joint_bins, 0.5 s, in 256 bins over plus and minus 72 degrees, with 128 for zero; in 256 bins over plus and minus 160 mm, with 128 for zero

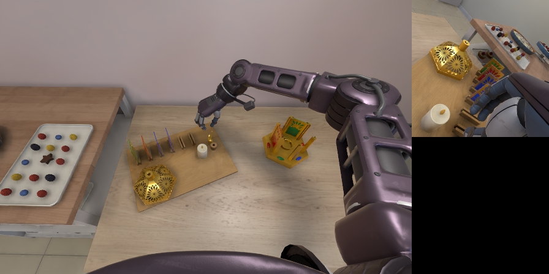R joints 83 29 -99 78 125 -58 -71, 491 -9 153, -3 5 -100, -28 96 6, 15, tips 13 25 105, 20 53 106, 5 53 105, -9 34 56, -18 33 50. Torso joints 668. Base. Head 0 56. Camera 123 -2 627, 56 0 -83, 0 -100 0

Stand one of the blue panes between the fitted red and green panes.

124 94 130 102 127 127 128 49 128 128 128 128 128 128 128 128 128 128 128 128 128 128 128 129 128 128 128 128 128
